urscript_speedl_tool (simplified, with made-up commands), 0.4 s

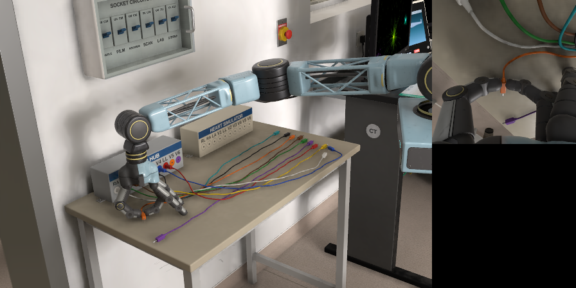R -262 792 1389, 0 100 -4, 96 1 27, 6, tips 0 -16 157, 30 118 163, 0 13 159, -30 115 165. Base. Camera 799, -2 38 92, 100 6 0

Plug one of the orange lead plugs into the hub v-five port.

speedl(in_tool([0.003, 0.008, -0.091, 0.01, -0.03, 0.23]), a=5)
rq_move(255)
set_thumb([0.000, 0.011, -0.008])
set_index([0.000, -0.016, 0.010])
set_middle([0.000, -0.013, -0.010])
set_ring([0.000, 0.000, 0.000])
set_base([0.000, 0.000, 0.000])
